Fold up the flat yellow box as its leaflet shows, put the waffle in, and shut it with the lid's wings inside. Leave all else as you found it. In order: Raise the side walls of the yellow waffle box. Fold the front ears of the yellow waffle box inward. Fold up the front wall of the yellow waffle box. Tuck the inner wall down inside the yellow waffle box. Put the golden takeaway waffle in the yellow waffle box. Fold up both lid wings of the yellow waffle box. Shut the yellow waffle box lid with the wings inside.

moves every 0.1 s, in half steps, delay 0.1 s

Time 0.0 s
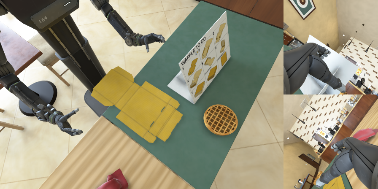C565 R416657292595483525525498403081t513490603i518589604m503589605r489590602l476588586e322632348 L506659396539488409418540459081t513510603i518411604m503411605r489410602l476412586e426636468

hold
L503498497
L512488480500502500500
L529472452501508497500e543506494
L548448415503514497500e576508492
L562422377508524493500e613506486
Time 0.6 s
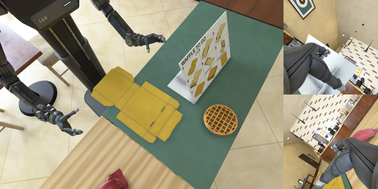C565 R416657292595483525525498403081t513490603i518589604m503589605r489590602l476588586e322632348 L507657393538488409417540460081t513510603i518411604m503411605r489410602l476412586e427636467

L564396344513534490500e642498479
L553372321524544484500e668484473
L531356310536554477500e686462470
L500350313550560463500e694436469
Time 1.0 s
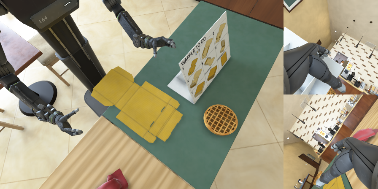C565 R416657292596483524525498403081t513490603i518589604m503589605r489590602l476588586e322632348 L517643371523491403414545475081t513510603i518411604m503410605r489410602l476412586e447637464

R499498503 L471356333564566449500e696410473
L448372368575568434500e685384479
L436394413583568421500e666364491
L432418462584566413500e643348504
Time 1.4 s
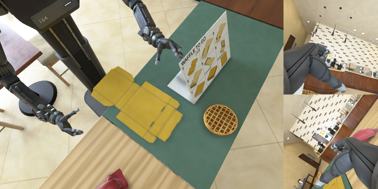C565 R416657292596483524524498403081t513490603i518589604m503589605r489590602l476588586e322632348 L513620340488525404431567526081t513510603i518411604m503410605r489410602l476412586e483621458

L438440507581564410500e616340517
L448458544576560415500e590342527
L460470569569556424500e563352535
L472478582560550434500e539376539
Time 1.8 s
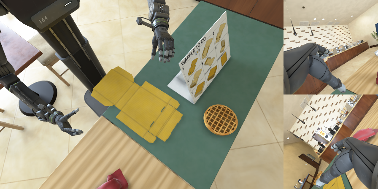C565 R416657292596483524525498403081t513490603i518589604m503589605r489590602l476588586e322632348 L504612340483570431481567572081t513510603i518411604m503410605r489410602l476412586e499597462

L481484585551542448500e521398537
L487488576539534461500e509424533
L490490557527524475500e502450523
L492494535516516485500e501472513
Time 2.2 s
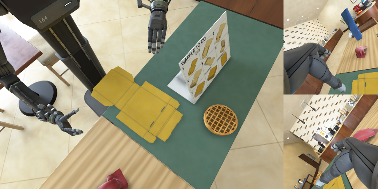C565 R416657292596483525525498403081t513490603i518589604m503589605r489590602l476588586e321632348 L502611352493588453512548587081t513510603i518411604m503410605r489410602l476412586e502585466

hold
L497498508
hold
hold
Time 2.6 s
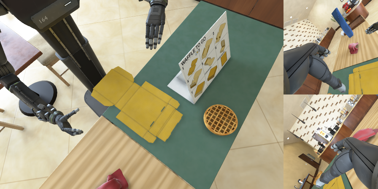C565 R416657292596483525525498403081t513490603i518589604m503589605r489590602l476588586e321632348 L501610357495591459521541589081t513510603i518411604m503410605r489410602l476412586e502582468

hold
hold
hold
L496498501
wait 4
R505494496497500499500
R525480488492500501500e509502479
R554458474481502501500e520504458
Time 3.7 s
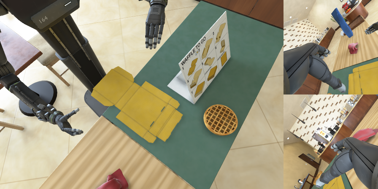C565 R416657292596483525525498403081t513490603i518589604m503589605r489590602l476588586e322632348 L501610357495591460521540589081t513510603i518411604m503410605r489410602l476412586e502582468

R587430464469502503500e531502432
R617404459460502507500e542498409
R639380461449500513500e553488387
R653362473442496521500e559474370
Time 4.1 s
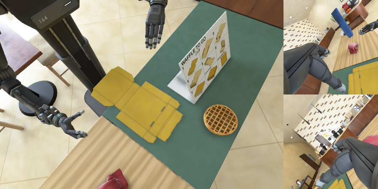C565 R428649287596488526524485404081t513490603i518589604m503589605r489590602l476588586e326633339 L501610357495591460521540589081t513510603i518411604m503410605r489410602l476412586e502582468

R655352489432490531500e563456358
R647352514423484541500e562436351
R626362537414476549500
R598382558406466556500e549396361
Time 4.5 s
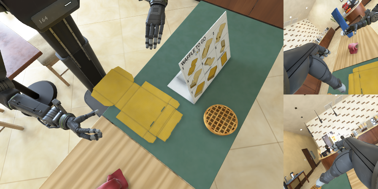C565 R453627284595510529531458415081t513490603i518589604m503590605r489590602l476588586e336628318 L501610357495591460521540589081t513510603i518411604m503410605r489410602l476412586e502582468

R562406570402458562500e537380374
R525430576398452563500e523368388
R490452573402448562500e509366408
R462470567407446558500e498374428
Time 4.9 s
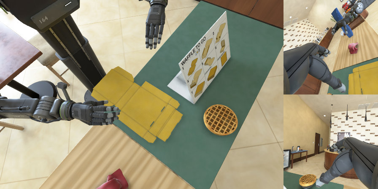C565 R466612295576559528565436459081t513490603i518589604m503590605r489590602l476588586e344607295 L501610357495591460521540589081t513510603i518411604m503410605r489410602l476412586e502582468

R443484557417446552500e490384446
R435492547431448544500e485402463
R437494535445456536500e486422475
R447496525461466526500e488444485
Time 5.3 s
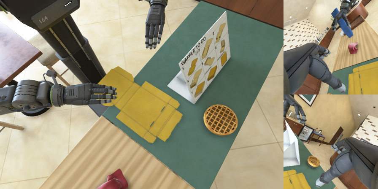C565 R459610302552584515585447502081t513490603i518589604m503590605r489590602l476588586e342593289 L501610357495591460521541589081t513510603i518411604m503410605r489410602l476412586e502582468

R465498516477478518500e495466491
R482498509488486509500
hold
hold
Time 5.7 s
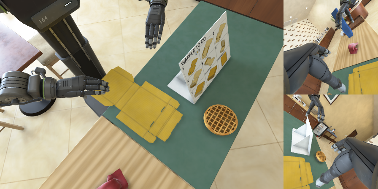C565 R452610305540591506588459524081t513490603i518589604m503590605r489590602l476588586e340586287 L501610357495591460521541589081t513510603i518411604m503410605r489410602l476412586e502582468

hold
hold
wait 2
R495498504
hold
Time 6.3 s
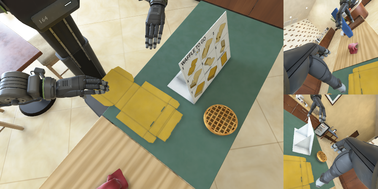C565 R452610305540591506588460525081t513490603i518589604m503590605r489590602l476588586e340586287 L501610357495591460521540589081t513510603i518411604m503410605r489410602l476412586e502582468

hold
hold
hold
B500498502
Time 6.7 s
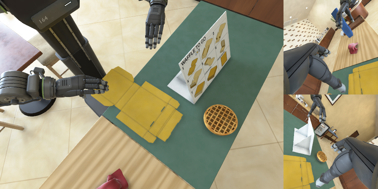C565 R451610305540591506588460525081t513490603i518589604m503590605r489590602l476588586e340586287 L501610357495591460521540589081t513510603i518411604m503410605r489410602l476412586e502582468

B501489513
B503475529
B504465541
B504466539
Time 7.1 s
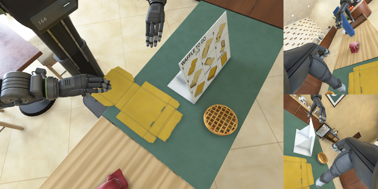C565 R454610304539592509586460531081t513490603i518589604m503590605r489590602l476588586e343586277 L500610359498591459515541590081t513510603i518411604m503410605r489410602l476412586e492582469

B502478526
hold
hold
hold
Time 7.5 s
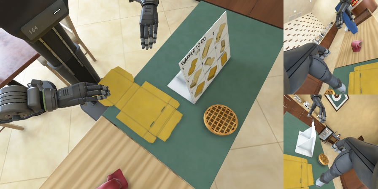C565 R454610301539591511585460535081t513490603i518589604m503590605r489590602l476588586e347586271 L497610358500591460511540591081t513510603i518411604m503410605r489410602l476412586e485581470

L502500510500500500500
L492496495
hold
hold
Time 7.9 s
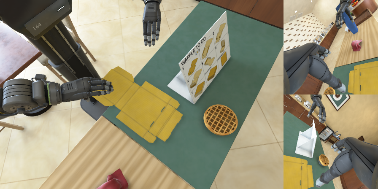C565 R455610303539592511585460535081t513490603i518589604m503590605r489590602l476588586e346586271 L498610360500591459511540591081t513510603i518411604m503410605r489410602l476412586e486581470

hold
L502500506
hold
hold
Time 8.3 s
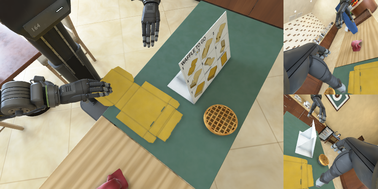C565 R454610302539591511585460535081t513490603i518589604m503590605r489590602l476588586e346586271 L498610359500591460511540591081t513510603i518411604m503410605r489410602l476412586e486581470

hold
hold
R498502501 L496500501
R499508503e502510499 L498508501e501510497
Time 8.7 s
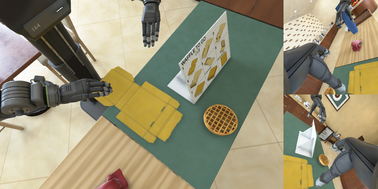C565 R454610302539591511585460535081t513490603i518589604m503590605r489590602l476588586e346586271 L498610359500591460511540591081t513510603i518411604m503410605r489410602l476412586e486581470

R499518503e502520499 L499518503e501520497
R498530501e502532499 L498530501e501534497
R498542501e502544499 L498542501e501546497
R498554501e500554500 L498552501e501554497
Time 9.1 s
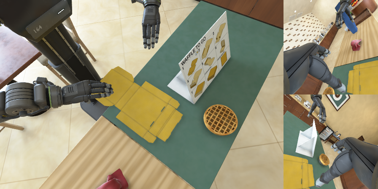C565 R455613302539591511585460535081t513490603i518589604m503590605r489590602l476588586e346588271 L498613359500591460511540591081t513510603i518411604m503410605r489410602l476412586e486584470

R496564501e501560502 L498564501e499560498
R496562501e501558502 L498562501e499558498
R496558501e501554502 L496558501e499554498
R498548501e502550499 L496548501e501550497
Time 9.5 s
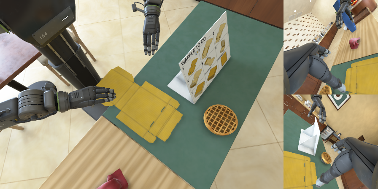C565 R454624302539591511585460535081t513490603i518589604m503590605r489590602l476588586e346599271 L498624359500591460511540591081t513510603i518411604m503410605r489410602l476412586e486594470

R498552501e502552499 L496552501e501552497
R498550501e504554499 L498550501e501554497
R498554501e502556499 L499554503e501556497
R498552501e502556499 L499552503e501558497
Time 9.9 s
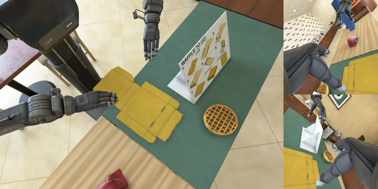C565 R454632302539591511585460535081t513490603i518589604m503590605r489590602l476588586e346607271 L498632359500591460511540591081t513510603i518411604m503410605r489410602l476412586e486603470

R499556503e502558499 L499556503e501558497
R499558503e502560499 L498558501e501560497
R499556503e502560499 L498556501e501560497
R498556501e502560499 L498556501e501560497
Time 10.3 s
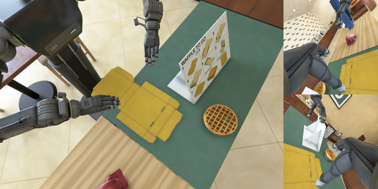C565 R454641302539591511585460535081t513490603i518589604m503590605r489590602l476588586e346616271 L498641359500591460511540591081t513510603i518411604m503410605r489410602l476412586e486612470

R498558501e500560500 L498558501e501560497
R496556501e500558500 L498556501e501558497
R498556501e500558500 L498556501e501558497
R498554501e502558499 L498554501e501558497
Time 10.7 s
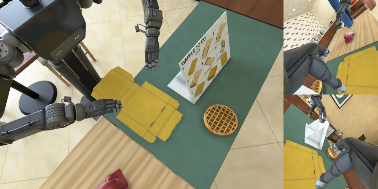C565 R454650302539591511585460535081t513490603i518589604m503590605r489590602l476588586e346625271 L498650359500591460511540591081t513510603i518411604m503410605r489410602l476412586e486621470

R498558501e502560499 L498558501e501560497
R498560501e502562499 L498558501e501562497
R498562501e502562499 L498560501e499564498
R498558501e502560499 L496558501e499560498
